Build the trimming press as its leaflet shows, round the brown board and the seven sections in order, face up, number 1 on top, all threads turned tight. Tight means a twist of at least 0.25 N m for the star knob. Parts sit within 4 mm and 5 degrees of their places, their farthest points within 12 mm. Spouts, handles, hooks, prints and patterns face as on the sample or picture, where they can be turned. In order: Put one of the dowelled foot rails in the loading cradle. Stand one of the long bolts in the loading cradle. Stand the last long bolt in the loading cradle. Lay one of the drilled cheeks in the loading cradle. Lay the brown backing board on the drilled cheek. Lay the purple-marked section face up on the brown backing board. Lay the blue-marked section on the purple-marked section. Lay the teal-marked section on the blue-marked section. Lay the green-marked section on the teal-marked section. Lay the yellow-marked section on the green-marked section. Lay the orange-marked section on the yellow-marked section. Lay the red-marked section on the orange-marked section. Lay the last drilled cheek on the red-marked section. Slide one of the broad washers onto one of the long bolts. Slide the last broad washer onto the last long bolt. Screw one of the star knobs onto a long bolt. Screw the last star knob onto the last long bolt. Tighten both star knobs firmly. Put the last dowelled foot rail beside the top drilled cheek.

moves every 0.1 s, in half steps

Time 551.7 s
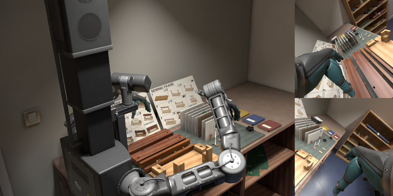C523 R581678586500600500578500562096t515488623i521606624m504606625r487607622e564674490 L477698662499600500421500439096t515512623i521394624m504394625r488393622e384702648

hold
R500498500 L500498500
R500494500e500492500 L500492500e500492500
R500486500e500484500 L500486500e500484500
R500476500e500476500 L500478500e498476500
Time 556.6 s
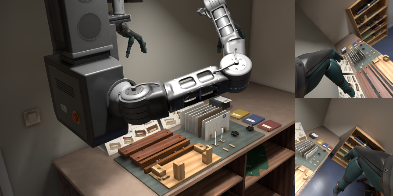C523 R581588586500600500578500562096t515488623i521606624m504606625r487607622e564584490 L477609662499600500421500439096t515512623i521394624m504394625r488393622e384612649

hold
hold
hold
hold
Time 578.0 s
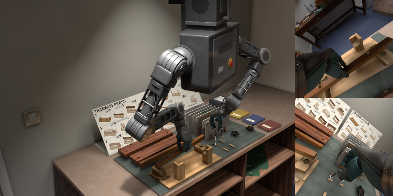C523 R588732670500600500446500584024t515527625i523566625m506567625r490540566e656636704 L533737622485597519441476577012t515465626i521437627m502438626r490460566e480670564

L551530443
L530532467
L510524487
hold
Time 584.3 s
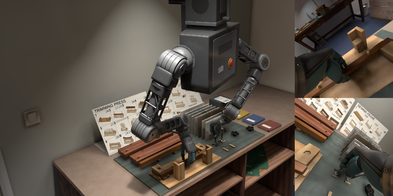C523 R588746670501600501445500584001t516540625i524556626m507556626r490540563e654644699 L538751618488599509445486583027t515475625i524433625m506432626r490460566e486673567

R487446488502490500500i500497499r500501498 L492450501500492500500
R469434474504482502500r500501498 L476452501498480498500
R443434451508474503500t499506498r500501498 L448454500498466496500e475484457
R417442432510466503500t499507498i499497499 L415450500496456496500
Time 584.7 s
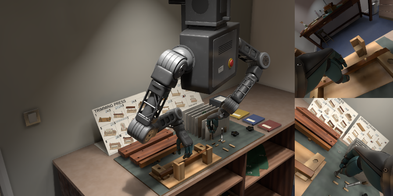C523 R582735665500600503436498577001t516540625i524555625m507556626r490541561e655642700 L533742618489599507435487575027t515475625i524433625m506432626r490460566e482671562

R399456418510464503500r500500498 L392446498496452496500
R391468413509464505500t500507498 L379446500498452496500
R391478411507466505500e455572434 L377448502499452494500
R392486409507466505500e445574437 L375448502499452494500
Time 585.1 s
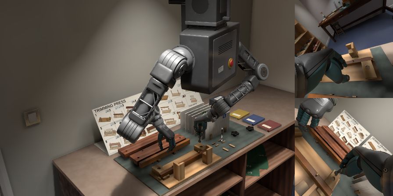C523 R558727646495599510418491556000t516540625i524555625m507556626r490541559e649655688 L507730618491600501411492545027t515475625i524433625m506432626r490460566e472662550

R389490411507466507500e437570436 L373450502501452494500
R392496409507466507500e431564438 L375454500501452494500
R392500409507466507500e422558441 L373456500500452496500
R389504411505466507500e416552446 L371458501500452496500
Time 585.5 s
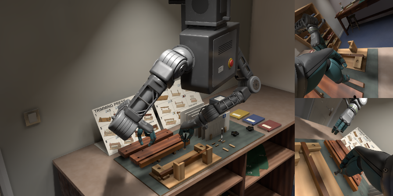C523 R536727628488598514408484535000t516540625i524555625m507556626r490541559e635668674 L481720618495600499401495513027t515475625i524433625m506432626r490460566e465652541

R391506411505466509500e413546450 L375462500503450494500
R391510411505466509500e408538455 L379466500503448494500
R395516414505464509500 L401478499502452496500
R397520416503462508500 L432492500502462496500
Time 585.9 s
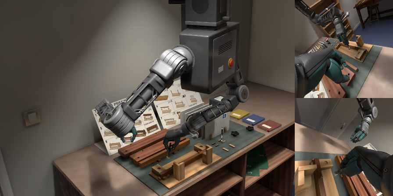C523 R513729610479597514403478510000t516540625i524555625m507556626r490541559e616676664 L459714618499600499402499479027t515475625i524433625m506432625r490460566e462646536

R415522430503464508500 L466504500502474498500
R443522451501470508500 L486504500
R469520474501480506500 L498502500500496500500
R489514491500488502500 L502502500
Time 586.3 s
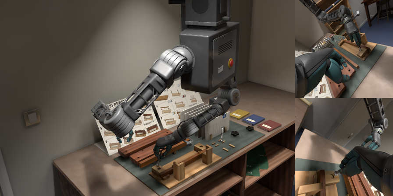C523 R502733600472595512404473492000t516540625i524555625m507556626r490541559e603679661 L456715618500600500404500470027t515475625i524433625m506432625r490460566e462645535

hold
hold
hold
R500500500
hold
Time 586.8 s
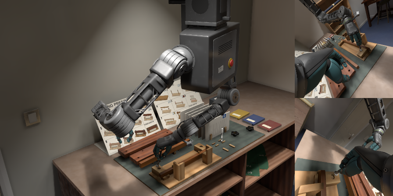C523 R502733600472595511404473490000t516540625i524555625m507556626r490541559e602679662 L456715618500600500404500471027t515475625i524433625m506432625r490460566e462645535

R502502500502496500500
R504506500506486501500
R506508501510478499500
R506510501510476499500e488504533
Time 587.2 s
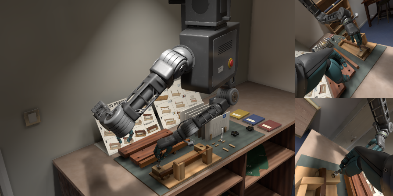C523 R503734600471595512406474479000t516540625i524555625m507556626r490541559e602679665 L456715618500600500404500471027t515475625i524433625m506432625r490460566e462645535

R504508500506482499500
R504510500504490500500
R504508498
R502510498
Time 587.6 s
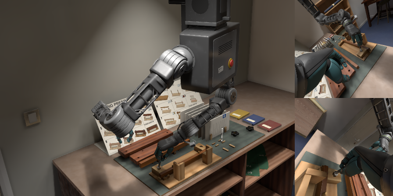C523 R503736600470595513407475472000t516540625i524555625m507556626r490541559e600680668 L456715618500600500404500471027t515475625i524433625m506432625r490460566e462646535

R502506500
R504504498
R504500498497500494500
R498500502494500485500
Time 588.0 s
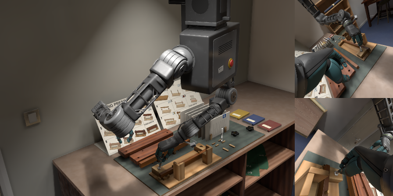C523 R504737600473596511407477473000t516540625i524555625m507556626r490541559e601680668 L456715618500600500404500471027t515475625i524433625m506432625r490460566e462646535

R485498506491500477500t499507498m499495498r500501499
R477498509487500470500
R475500509487500470500
R479504510489500475500
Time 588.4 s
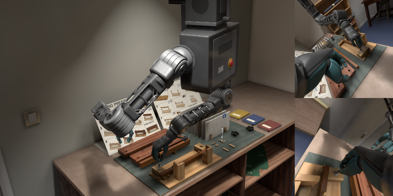C523 R501737601492600503404493474000t516540625i524555625m506555626r490542558e595680668 L456715618500600500404500471027t515475625i524433625m506432625r490460566e462646535

R487506505492500483500
R494502501497500492500
hold
hold
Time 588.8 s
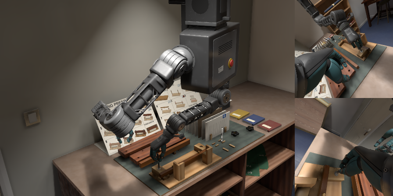C523 R500738601498600501404498474000t516540625i524555625m506555626r490542558e592680669 L456715618500600500404500471027t515475625i524433625m506432625r490460566e462646535

Rt499505498m500497498
Rt500502500i500499500m500499500
Rt500499500i500501500m500501500
Rt500497500i500504500m500503500
Rt500495500i500506500m500505500
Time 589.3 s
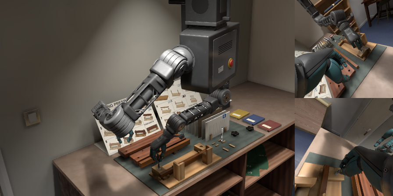C523 R500738602498600501403498474002t516539625i524556625m506556626r490542558e592680669 L456715618500600500404500471027t515475625i524433625m506432625r490460566e462646535

Rt500487499i501512500m500512500r500499504
Rt500491499i500507500m500508500r500499505
Rm500504500r500498506
Rr500499504
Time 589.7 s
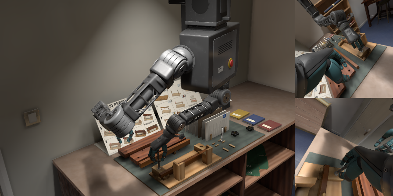C523 R500738602498600501403498474023t515528624i524566625m506566626r490541563e592680669 L456715618500600500404500471027t515475625i524433625m506432625r490460566e462646535

Rm501499500r500499503
hold
hold
hold
R500476500
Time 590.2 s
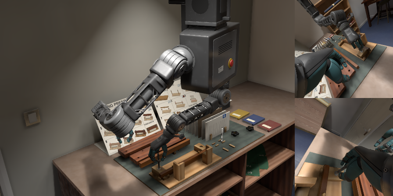C523 R500738602498600501403498474023t516528624i524566625m507565626r490540566e592680669 L456715618500600500404500471027t515475625i524433625m506432625r490460566e462646535

R500450500
R500430500
R502428502500498500500e497500510
R513438510500482500500
